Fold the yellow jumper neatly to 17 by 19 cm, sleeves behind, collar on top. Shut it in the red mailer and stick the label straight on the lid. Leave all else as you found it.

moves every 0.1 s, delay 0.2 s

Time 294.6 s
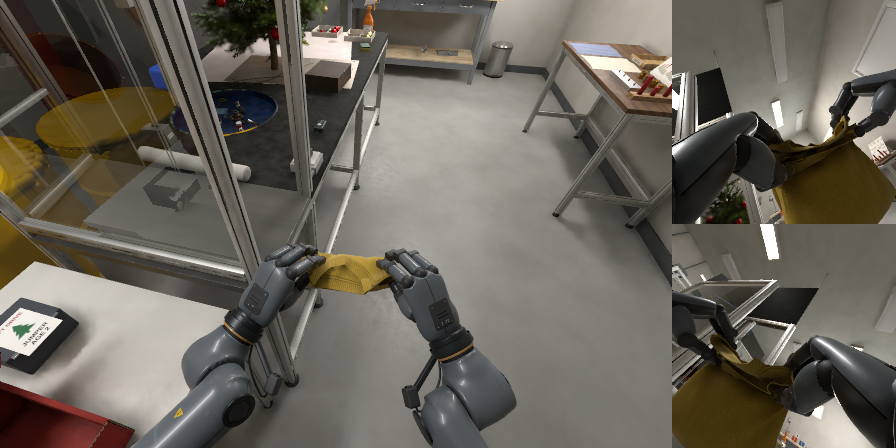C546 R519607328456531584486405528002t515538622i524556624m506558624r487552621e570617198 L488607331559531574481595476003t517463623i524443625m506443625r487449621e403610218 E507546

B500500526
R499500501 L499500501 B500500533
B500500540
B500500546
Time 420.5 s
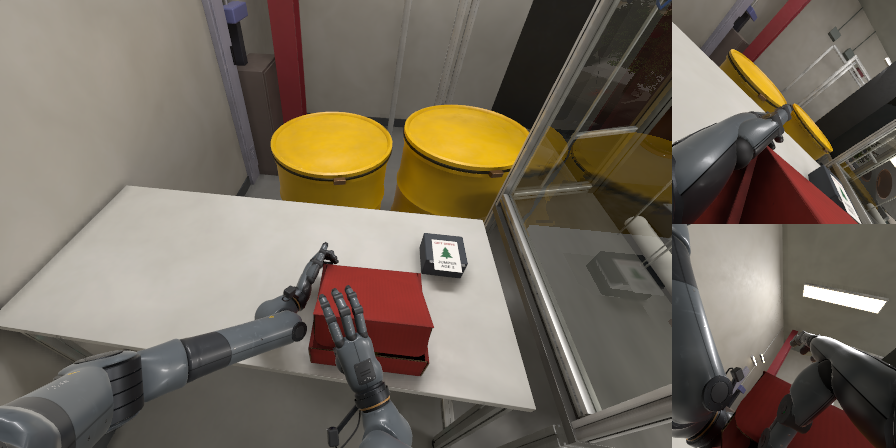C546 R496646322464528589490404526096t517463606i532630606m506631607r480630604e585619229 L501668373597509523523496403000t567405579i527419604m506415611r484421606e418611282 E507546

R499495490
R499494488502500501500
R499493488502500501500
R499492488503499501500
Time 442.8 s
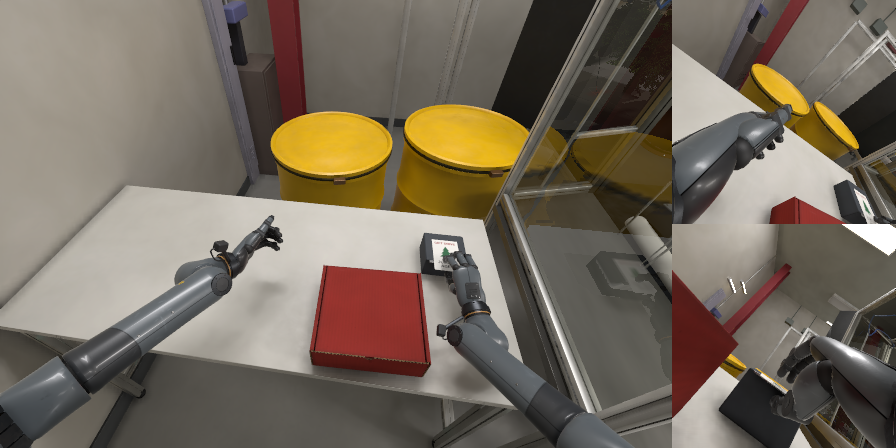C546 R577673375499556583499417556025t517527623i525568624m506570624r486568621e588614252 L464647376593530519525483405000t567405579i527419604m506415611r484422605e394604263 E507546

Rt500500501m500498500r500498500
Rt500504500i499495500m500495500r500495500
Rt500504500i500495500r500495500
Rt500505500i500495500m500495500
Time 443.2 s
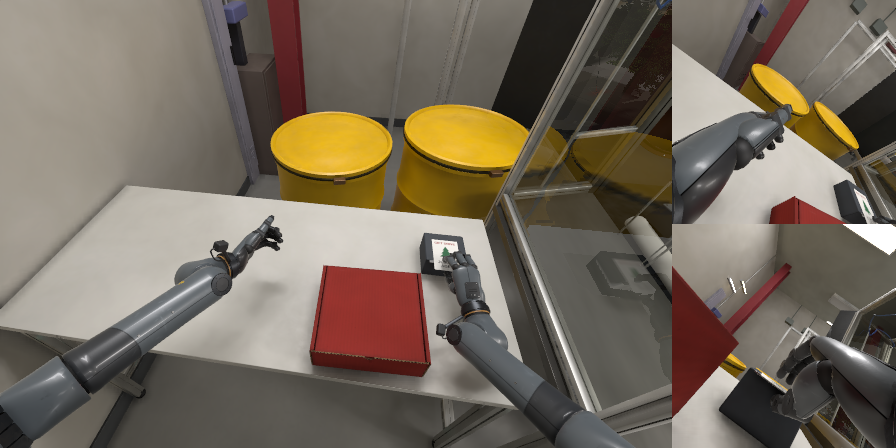C546 R577673376499556583499417556023t517528624i525567625m506568625r486565621e588614252 L464647377593530519525483405000t567405579i527419604m506415611r484422605e394604264 E507546

Rt500505500i500495500m500495500r500495500
Rt500504500i500495500m500495500r500495500
Rt500505500i500495500m500495500r500495500
Rt500505500i499495500m500495500r500495500
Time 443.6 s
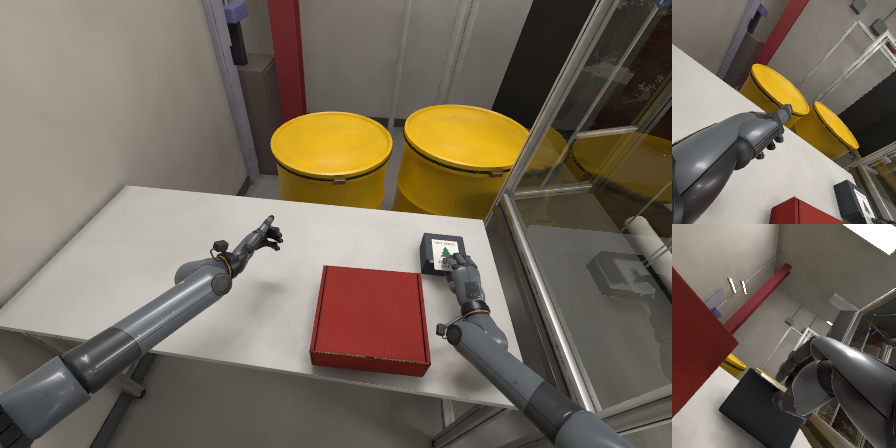C546 R577673376499556583499417556012t517533624i525561625m506562625r486560621e588614252 L464647377593530519525483405000t567405579i527419604m506415611r484422605e394604264 E507546

Rt500505500i499495500m500495500r500495500
Rt500505500i499494500m500495500r500496500
Rt500501499i500498499m500499499r500497500
Rt501508497i500495498m500498499r500496500
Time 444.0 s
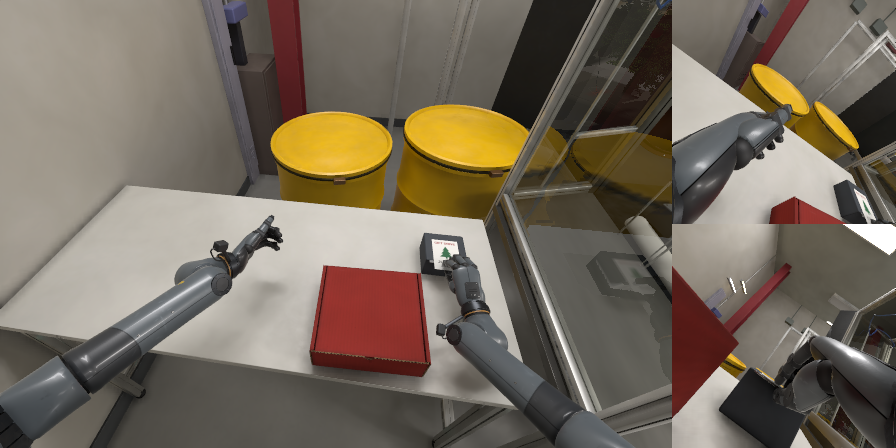C546 R577673376499556583499417556002t517537624i524556625m506556625r487554621e588614252 L464647377593530519525483405000t567405579i527419604m506415611r484422605e394604264 E507546

Rt502515494i499492496m500497498r500497499
Rt502519493i499489496m500495498r500496498
Rr500495498
Rt502515494i499489495
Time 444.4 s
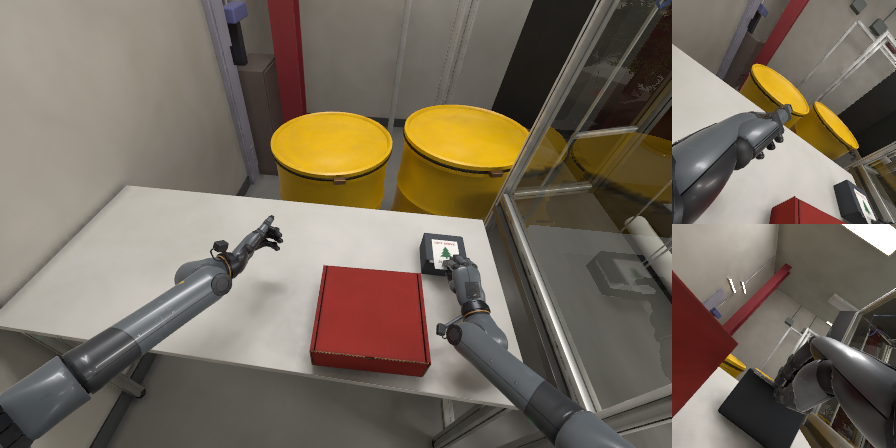C546 R577673376499555583499417555000t517540623i524555625m506555624r487552622e588614252 L464647377593530519525483405000t567405579i527419604m506415611r484422605e394604264 E507546

Ri499488495r500496498
Rr500495498
hold
hold
R500501499
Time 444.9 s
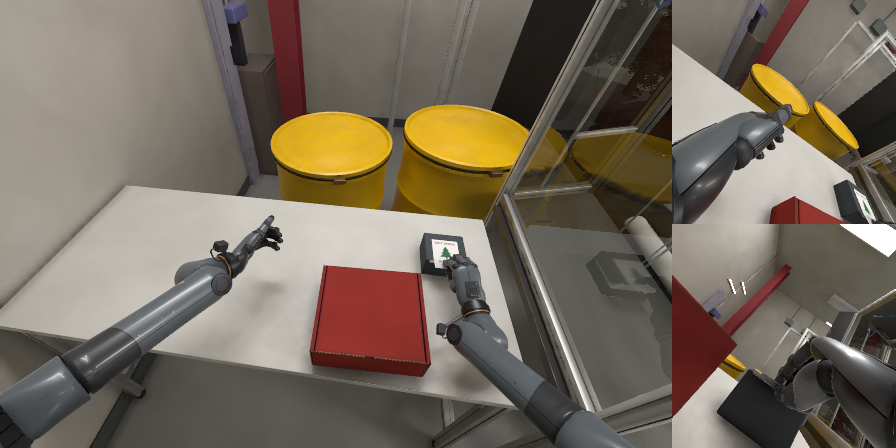C546 R577672376499555583499417555000t517541623i524555625m506555624r487552622e588614252 L464647377593530519525483405000t567405579i527419604m506415611r484422605e394604264 E507546

R500500499500500500500
R500498498501500500500
R500496497
R499495497502500501500
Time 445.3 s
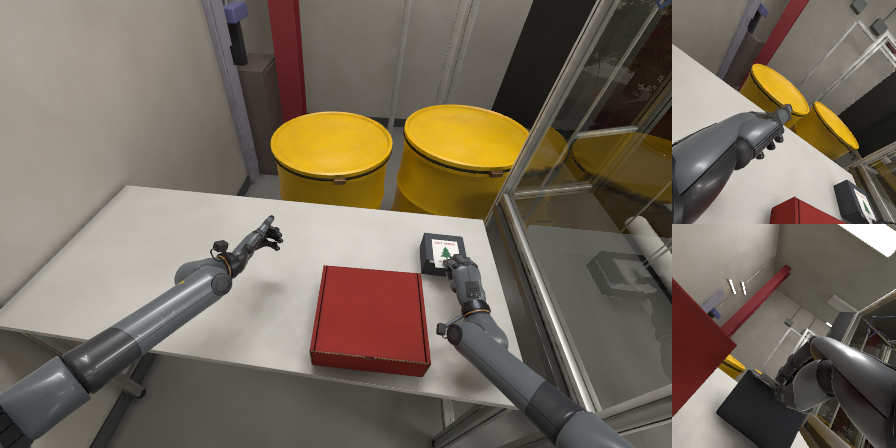C546 R577672376499554584498416554000t517541623i524554625m506554624r487552621e588614251 L464648376593530519525483405000t567405579i527419604m506415611r484422605e394604263 E507546

R500494496 L500499499
R500495495502500500500
R500495497502500500500
R499495499502499500500
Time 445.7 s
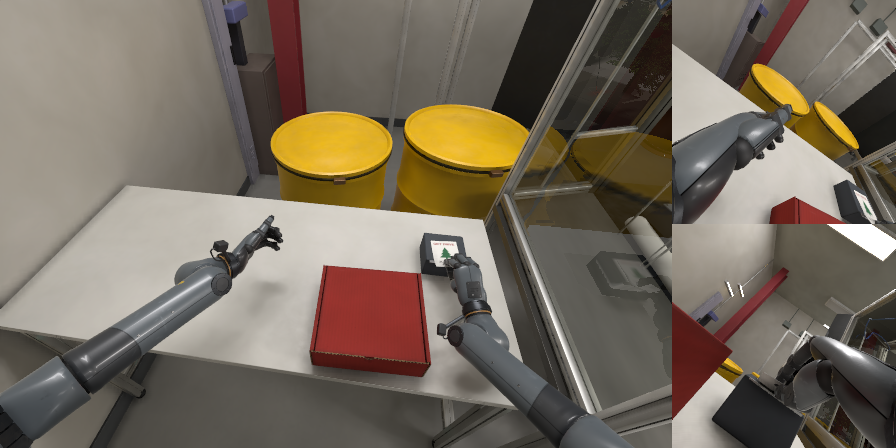C546 R577670375499552585499415552000t517542622i524553624m506555624r487549621e589614250 L464647377593530519525483405000t567405579i527419604m506415611r484422605e394604264 E507546

R499494499502500500500
R499494498502500500500t502512496i499491496m500495497
R499494498502500500500
R500495498502500500500
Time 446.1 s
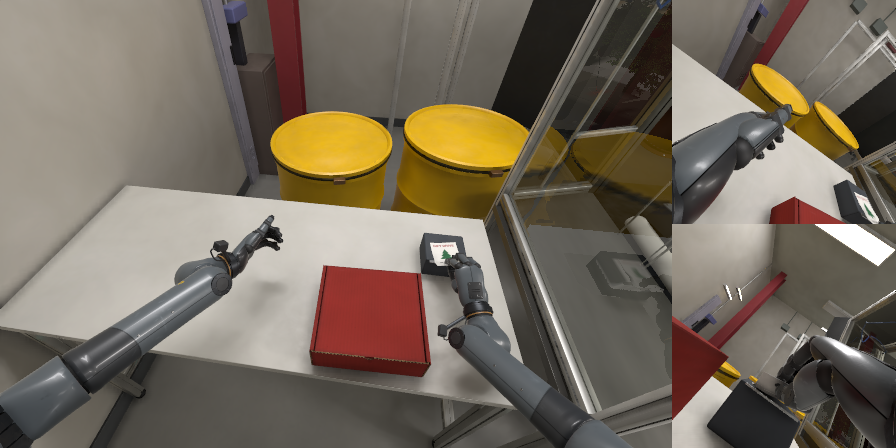C546 R577667374498550587499413550000t517542622i524553624m506555624r487547620e590614248 L464647376593530519525483405000t567405579i527419604m506415611r484422605e394604263 E507546

R500495498502500501500
R500495498502500501500
R500495498502500500500
R500495497502500500500
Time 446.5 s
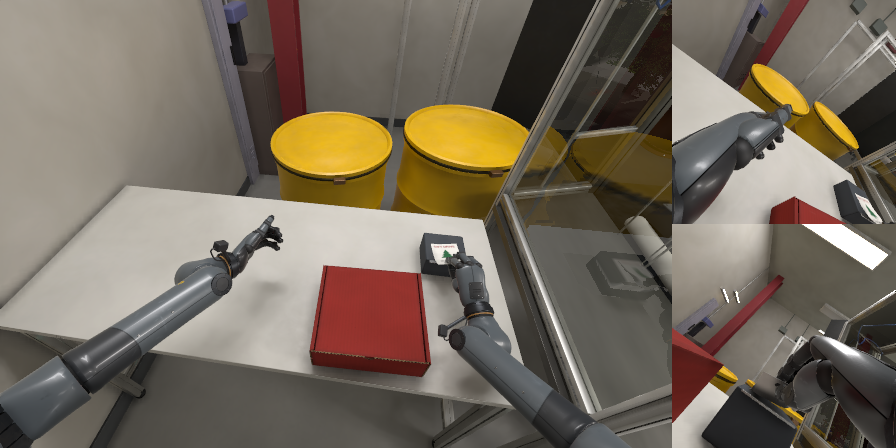C546 R577665373498547588499412547000t517542622i524554624m506555624r487547620e590614247 L464647377593530519525483405000t567405579i527419604m506415611r484422605e394604264 E507546

R500495497502500500500
R499494497502500500500
R499494498502499500500e504497499
R500495498502499500500e504497500
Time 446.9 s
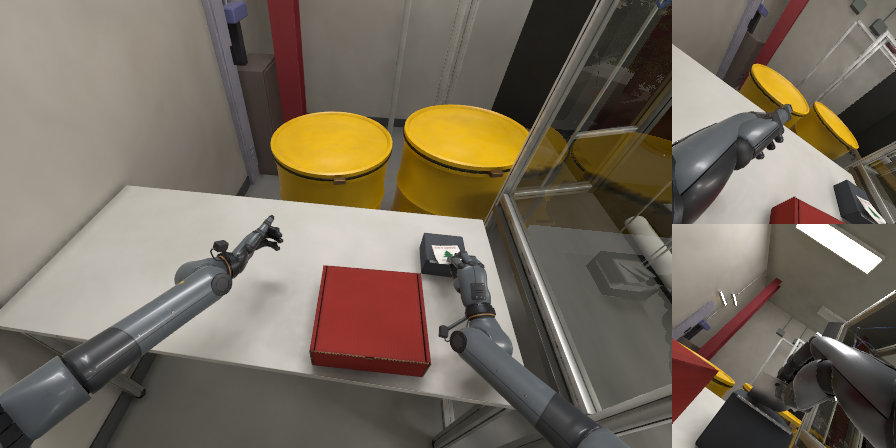C546 R577663372498545589499411545000t517542622i524554624m506555624r487547620e591614246 L464647377593530519525483405000t567405579i527419604m506415611r484422605e394604264 E507546

R500496497502500500500e503499499
R500496497502500500500
R499495497502500500500
R499494497502500500500
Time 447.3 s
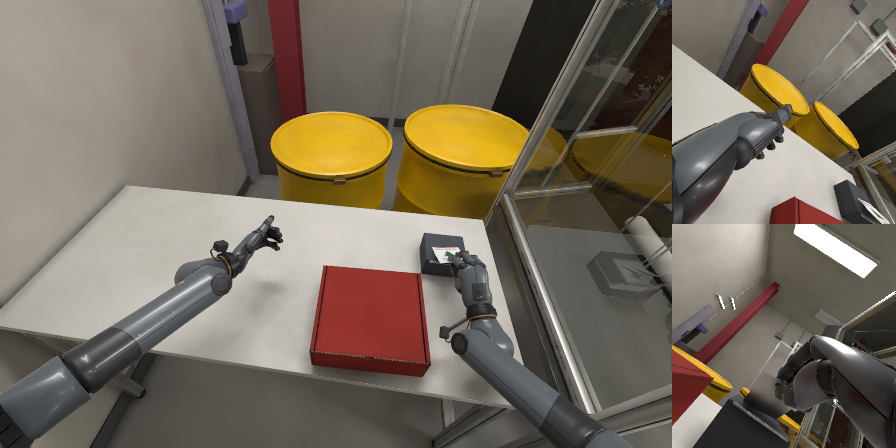C546 R576660371498542591499409542000t517542622i524554624m506555624r487547620e593613245 L464647377593530519525483405000t567405579i527419604m506415611r484422605e394604264 E507546

R500495497502500500500
R500495498502500500500
R499495498502500500500
R499495498502500500500
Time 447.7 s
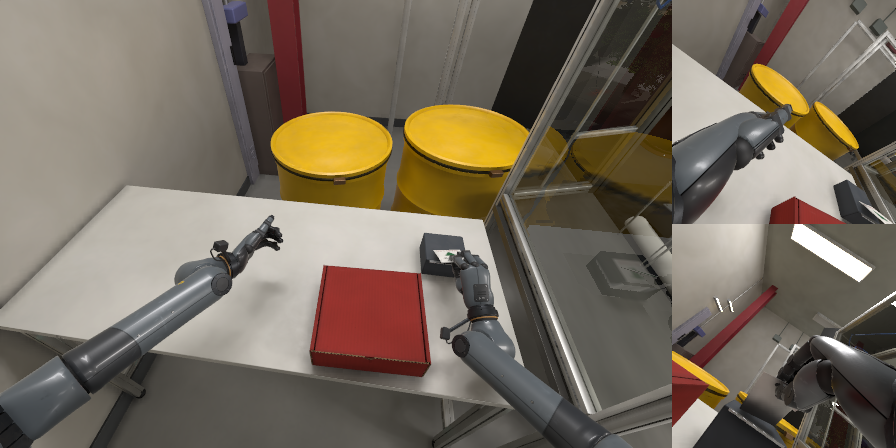C546 R576658370498540592499408540000t517542622i524554624m506555624r487547620e593613244 L464647377593530519525483405000t567405579i527419604m506415611r484422605e394604264 E507546

R500497498
hold
hold
R500498500
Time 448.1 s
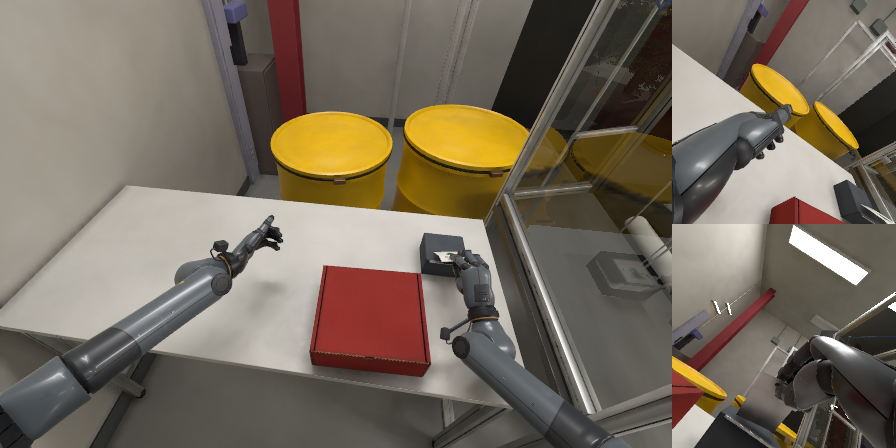C546 R576657369498538592499408538000t517542622i524554624m506555624r487547620e593613243 L464647377593530519525483405000t567405579i527419604m506415611r484422605e394604264 E507546

R499496499
R498494498500500501500
R497493497
R496492496
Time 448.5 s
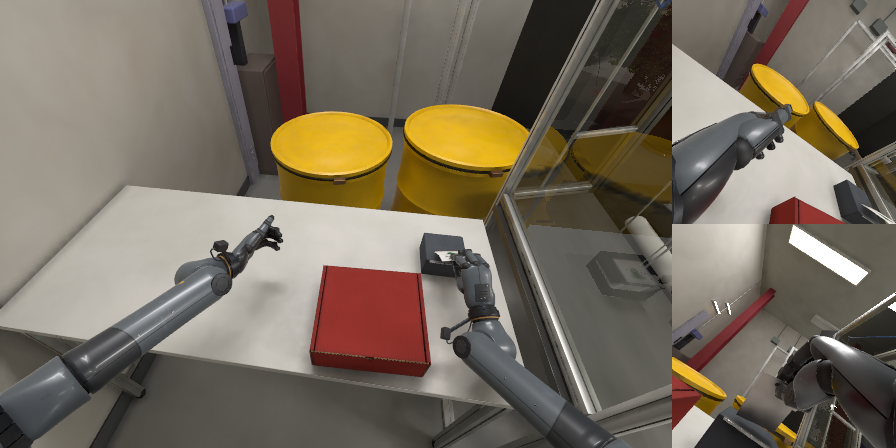C546 R576655369497538592499408538000t517542622i524554624m506555624r487547620e594613242 L464647377593530519525483405000t567405579i527419604m506415611r484422605e394604264 E507546

R495491496501500501500
R494491495
R492491494501499501500t503511496i499490496m500494497
R490491493
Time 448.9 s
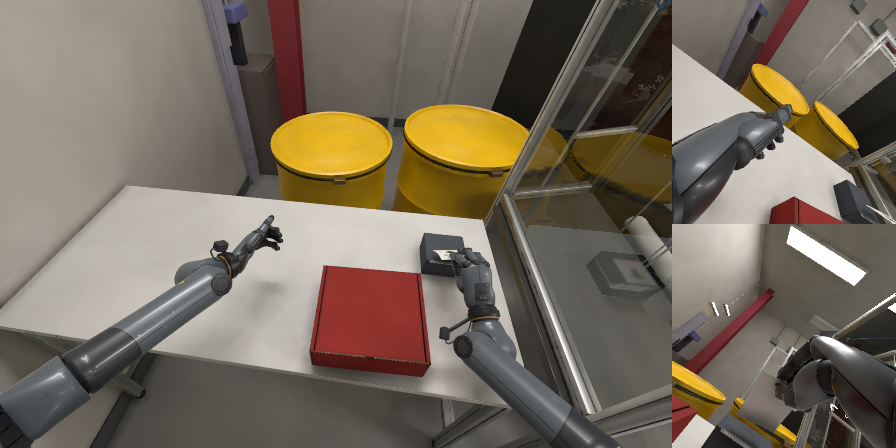C546 R573652367497538593500407538000t517542622i524554624m506555624r487547620e594613239 L464647377593530519525483405000t567405579i527419604m506415611r484422605e394604264 E507546

R489491492501500501500
R486491491502500501500
R484493490
R482493490501500501500
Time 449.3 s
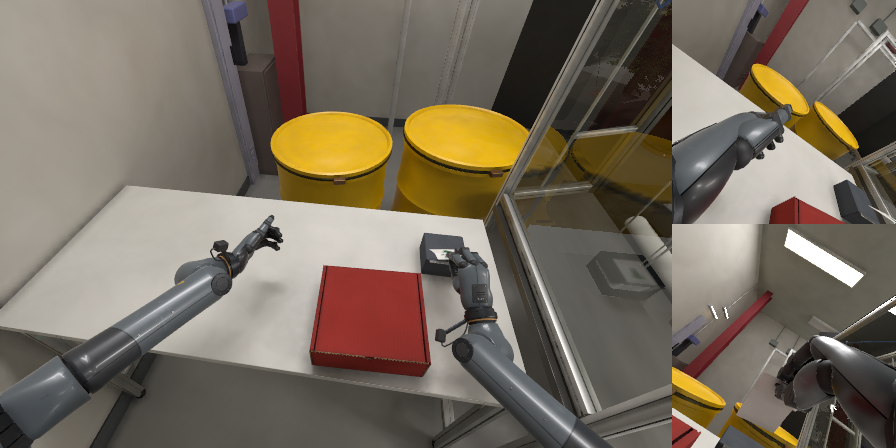C546 R569648364496536593501407536000t517542622i524554624m506555624r487547620e594614234 L464647377593530519525483405000t567405579i527419604m506415611r484422605e394604264 E507546

R481495489501500502500e497502491
R479495488
R478497487501499501500
R476498486501499501500
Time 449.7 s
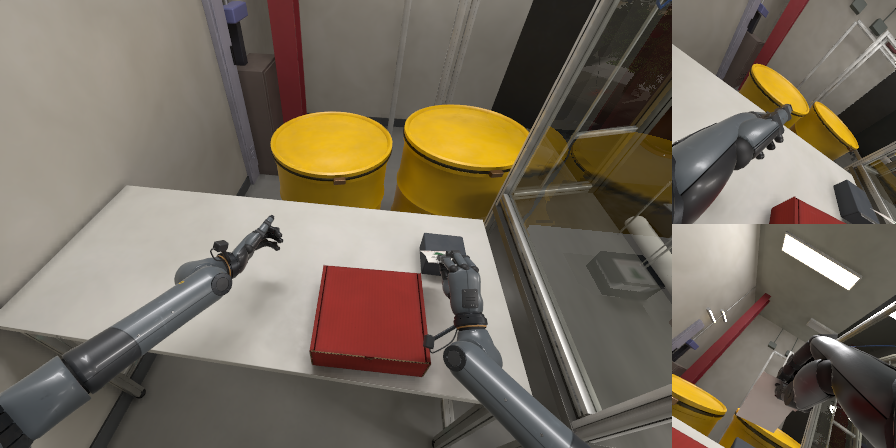C546 R560645359496535594503406535000t517542622i524554624m506555624r487547620e592615230 L464647377593530519525483405000t567405579i527419604m506415611r484422605e394604264 E507546

R475499486501499501500
R474500486501500501500
R473502485501500502500
R473503486
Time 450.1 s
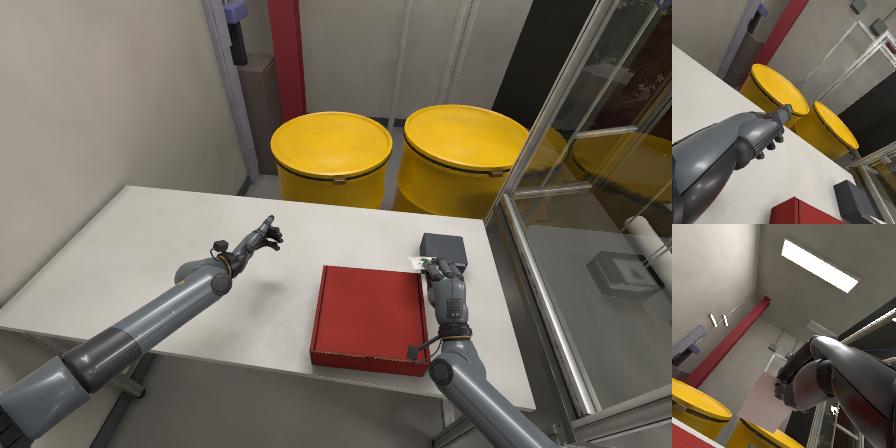C546 R550645353494533594504406534000t517542622i524554624m506555624r487547620e588617226 L464647377593530519525483405000t567405579i527419604m506415611r484422605e394604264 E507546

R474503486502499501500
R474504486
R475505487501500501500e491504498
R476505488501500501500
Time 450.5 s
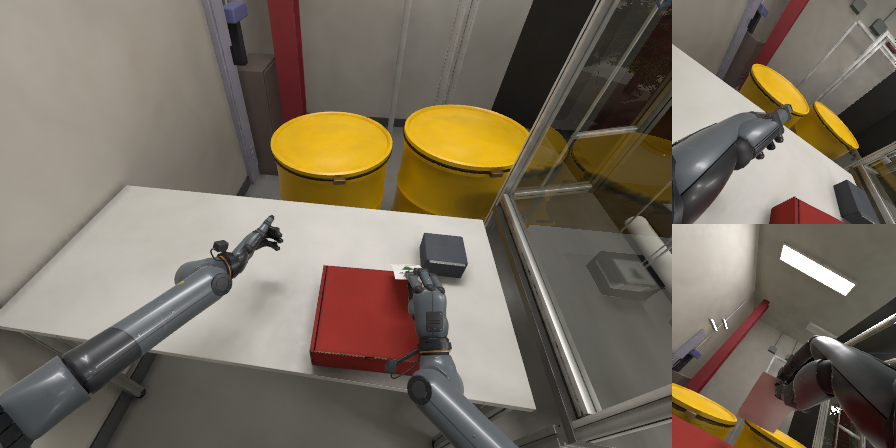C546 R538646347493532595506405532000t517542622i524554624m506555624r487547620e583619223 L464647377593530519525483405000t567405579i527419604m506415611r484422605e394604264 E507546

R477506488501499501500
R479506489
R481506490500500501500
R482507490500500501500
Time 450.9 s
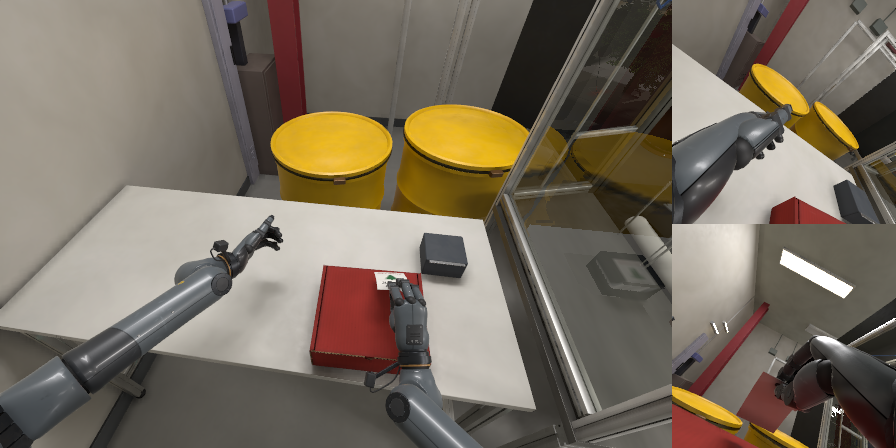C546 R528648342492530595507405531000t517542622i524554624m506555624r487547620e579621222 L464647377593530519525483405000t567405579i527419604m506415611r484422605e394604264 E507546

R484506491501500501500
R486505493
R489504494
R491504495500499501500
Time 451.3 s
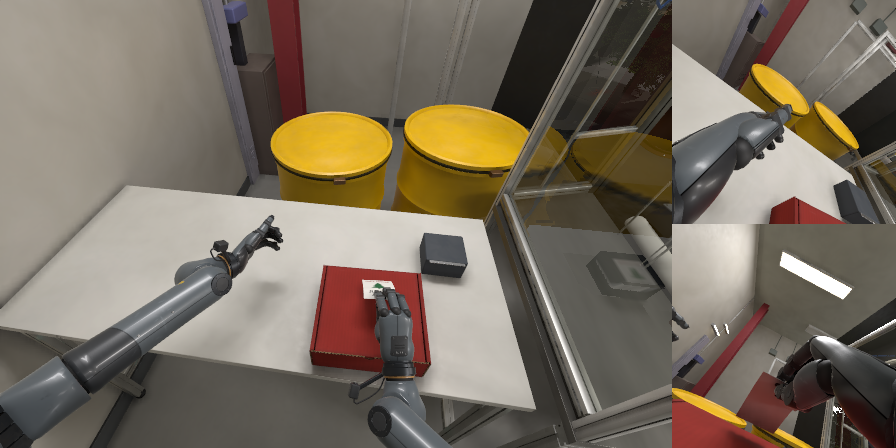C546 R521651338492529595508405530000t517542622i524554624m506555624r487547620e575623222 L464647377593530519525483405000t567405579i527419604m506415611r484422605e394604264 E507546

R493504496
R496502498
hold
hold
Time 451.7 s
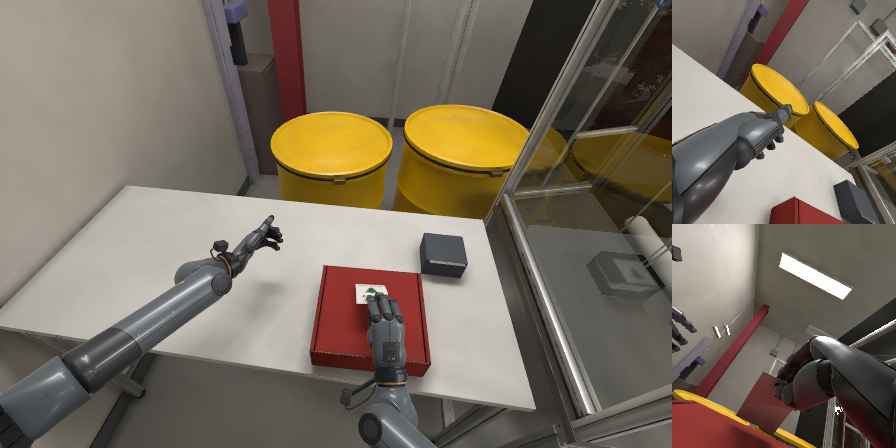C546 R518652337491529595509405530000t517542622i524554624m506555624r487547620e573623222 L464647377593530519525483405000t567405579i527419604m506415611r484422605e394604264 E507546

Li500498502
Lt498498498i501483507m500491505r500496503
Lt496496497i504461506m500469509r498479508
Lt493493496i505452498m500450503r496457506
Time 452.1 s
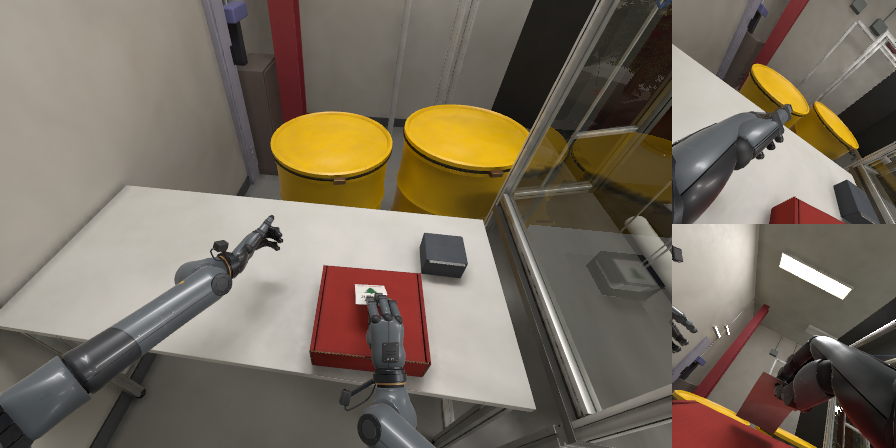C546 R518652337491529595509405530000t517542622i524554624m506555624r487547620e573623222 L464647377593530519525483405000t566405579i528415608m506413612r484421606e394604264 E507546

Rt502510496m500493496 Lt497495497i504461490m500448490r495445493
Lt497496498i502479488m500466485r496456485
Lt496497498i501491492m500483488r498477486
Lt496498499i501493493m500492492r499492492
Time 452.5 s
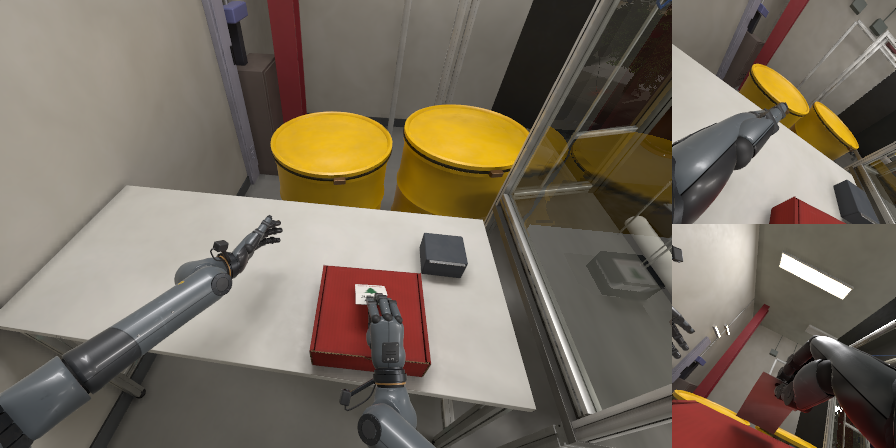C546 R518652337491529595509405530000t517542622i524553624m506554624r487547620e573623222 L464647377593530519525483405023t562399575i532364603m506356610r479364605e394604264 E507546

Lm500495495
R500500500500501500500 L501499500501501501500t499500500
R500501500500503500500 L502499500503503502500t499500500r500499499
R501502500500504500500 L503499500504505503500e490483514
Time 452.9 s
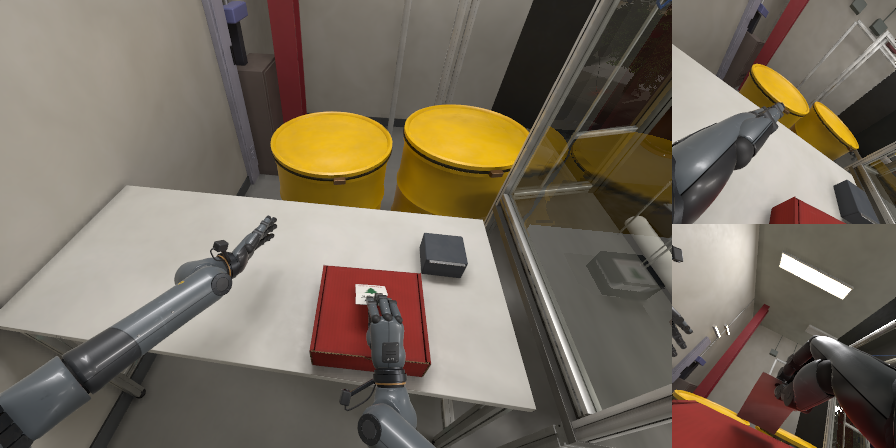C546 R518652337492529595509405530000t517542622i524553624m506554624r487547620e573623222 L464647377593530519524484404028t558397574i533357596m506347602r478356598e394604264 E507546

R501502501500504499500 L503499500505506504500
R501503501500503499500 L504499499507507505500t501500500
R501504500 L505499498508507505500t501500500
R500504500 L506500497508508506500
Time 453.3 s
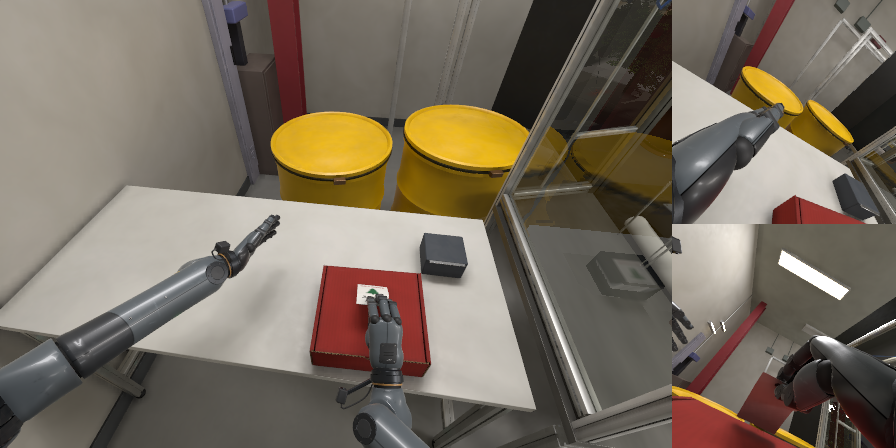C546 R518653337497529596510405529000t517542622i524553624m506554624r487547620e570624222 L466647376593534514517493402028t558397574i533357596m506347601r478356597e392600268 E507546

R500504500 L507500497508509507500
R500505500 L507501498509509507500
R500505499499500500500 L507503498510509507500
R500504498497500501500 L508504497510510507500
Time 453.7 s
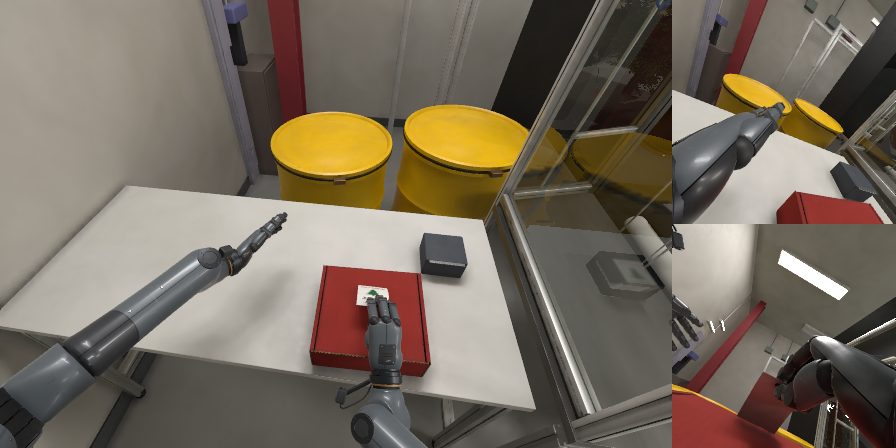C546 R518655337497529596510405529000t517542622i524553624m506554624r487547620e569624223 L468648375591542507505506400028t558397574i533357596m506347601r478356597e396605267 E507546

R500504498496500501500 L509504495510511507500
R500503498495500500500 L510504494511511508500
R500503498494500501500e502499493 L510505495511511508500
R500504498493500501500 L510507495511511509500
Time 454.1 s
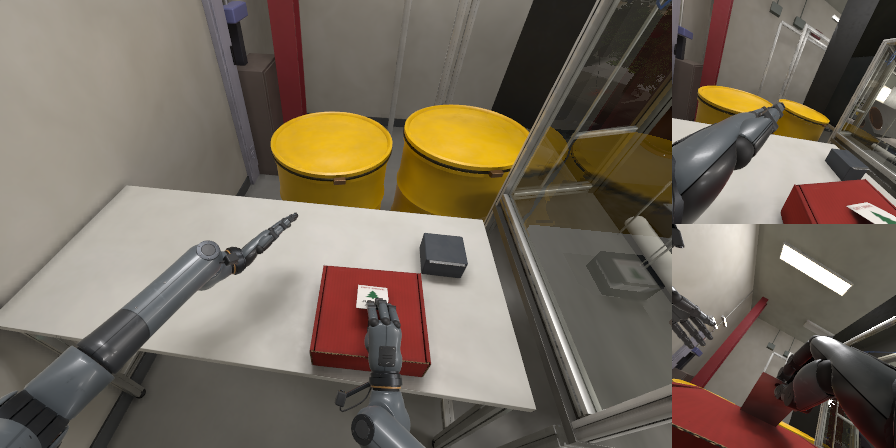C546 R518657336497534594510407534000t517542622i524553624m506554624r487547620e569624221 L472650373586551501488521403028t558397574i533357596m506347601r478356597e401609267 E507546

R500504498492500501500 L511508494511512509500
R500503498491500501500 L511509493512512509500
R500503498491500501500 L511509492512512508500
R500503499491500501500 L511509492512512508500
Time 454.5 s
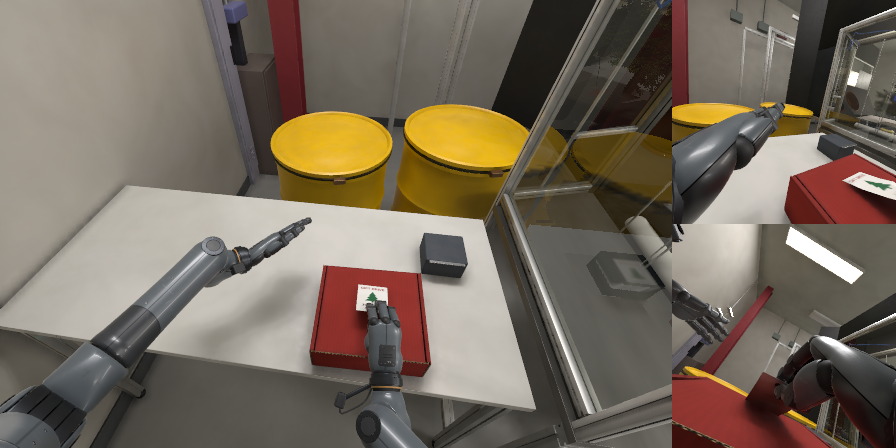C546 R518659335496545589512412545000t517542622i524553624m506554624r487547620e569623216 L477654370578562496468534412028t558397574i533357596m506347601r478356597e405610270 E507546

R500503499491500501500 L512510492512512509500
R500503499491500501500 L512511492511512509500
R500503499491500501500 L512510492511511509500
R500503500490500501500i499489495m500494497 L512510492512511508500
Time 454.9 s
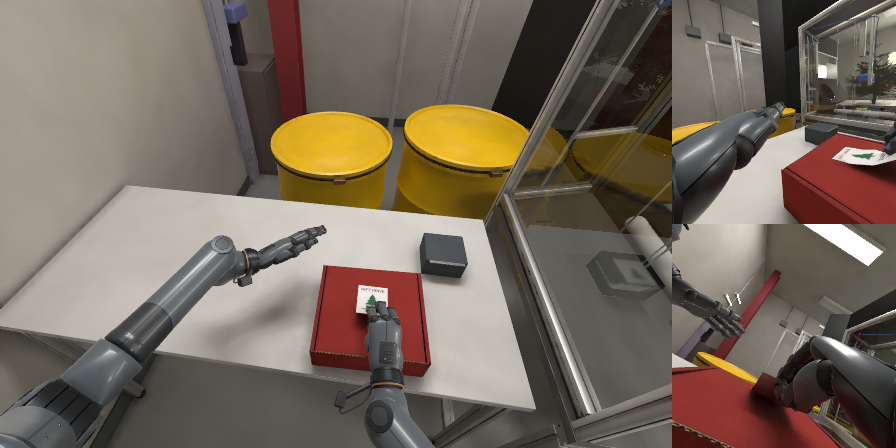C546 R518661335496557582513419557000t517542622i524553624m506554624r487547620e566623211 L481659367568573495448543426028t558397574i533357596m506347601r478356597e408611272 E507546

R500503500490500501500 L512511492512512508500
R500502500491500501500 L512511492511512508500
R500502500492500501500 L511510494510510508500
R500502500493500501500 L510510493510510508500
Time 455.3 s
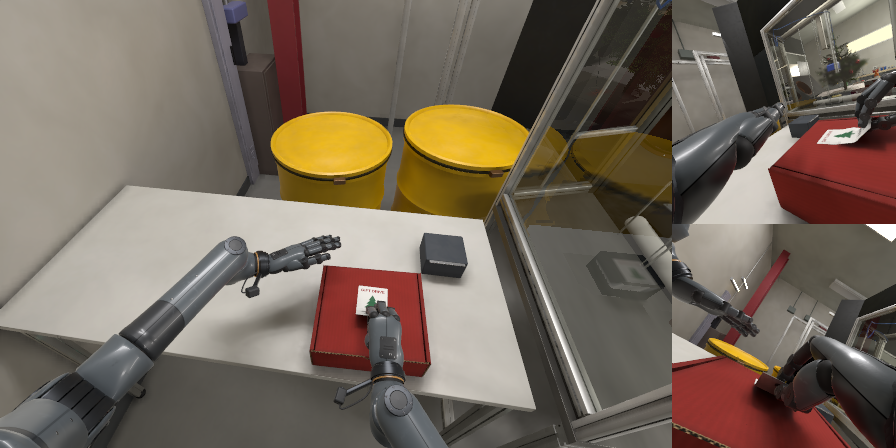C546 R518663334495567574514428567000t517542622i524553624m506554624r487547620e561622207 L486664363558581497431547445028t558397574i533357596m506347601r478356597e410612274 E507546

R501503500493500501500 L510509493510510508500
R500503500494499501500 L510508494510510507500
R501502500495499500500 L510508495509509507500
R501501501497500500500 L509508495508508507500
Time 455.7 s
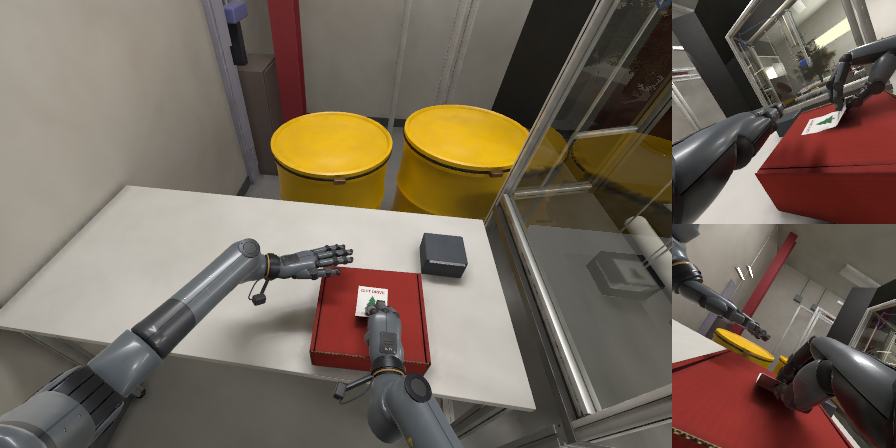C546 R518663334494574567515435574000t517541622i524553624m506554623r487549620e562622208 L490668361548587502419546464028t558397574i533357596m506347601r478356597e412612276 E507546

L508506496508508506500
R501501500 L507506496508508505500
L506505497507507505500
Ri499490496m500495498r500497499 L505505497505506504500
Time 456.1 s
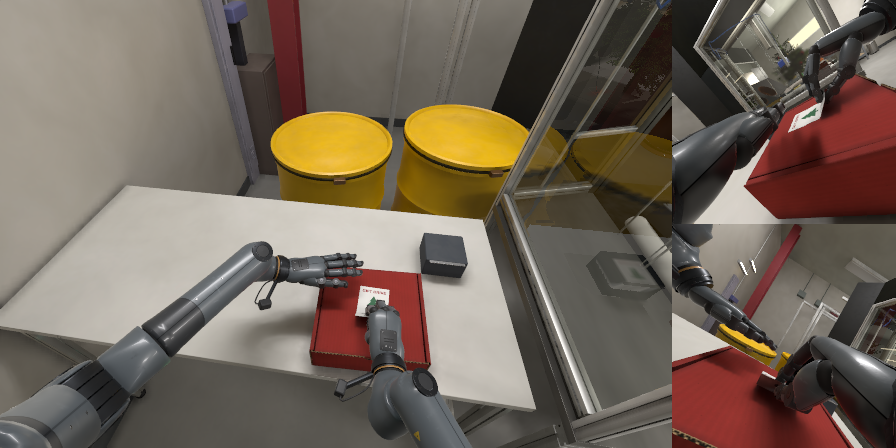C546 R518664334494576565515437576000t517541622i524553624m506554623r487549620e563622208 L493671359541591508411541480028t558397574i533357596m506347601r478356597e413612278 E507546

L504504497505505504500
L503503498504503503500
R500500500
hold
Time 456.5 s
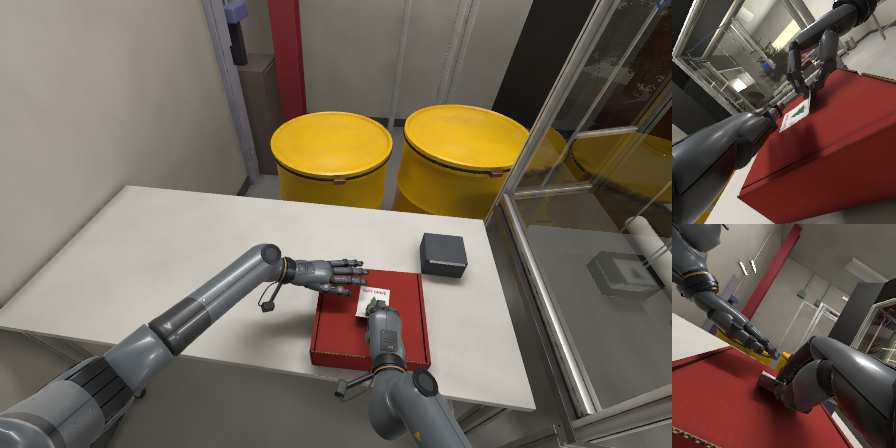C546 R518664334494576565515436576000t517541622i524552624m506554623r487548620e563622208 L495673358536592512408537489028t558397574i533357596m506347601r478356597e414611279 E507546

hold
R500500500500499501500
R500499499
R500498499499498501500
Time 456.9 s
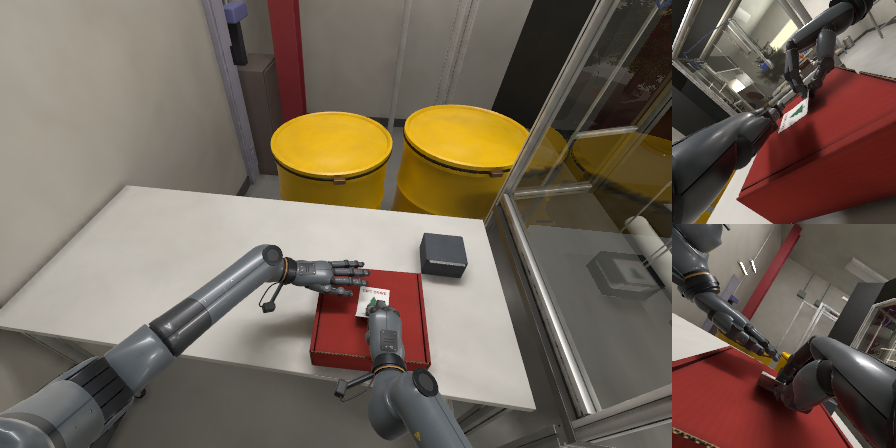C546 R518664334493576565515437576000t517541623i524552624m506553623r487548620e563622208 L495673358536592512408537489028t558397574i533357596m506347601r478356597e414611279 E507546

R500498499499498500500
R501498500500497500500
R501499500500497500500i499491496m500496498r500501500
R501500500500497500500
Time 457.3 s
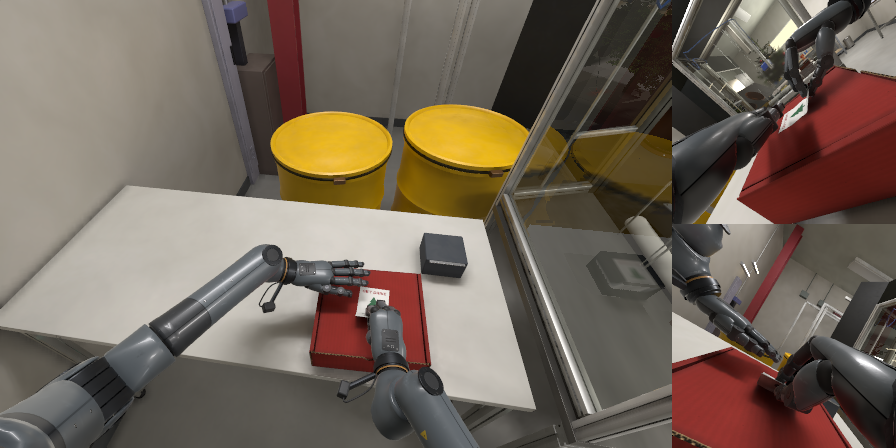C546 R518663334491576564512437577000t517541623i524552624m506553623r487546620e566622209 L495673358536592512408537489028t558397574i533357596m506347601r478356597e414611278 E507546

R500502500500497500500
R500502501
R500502501500499501500
R500502501
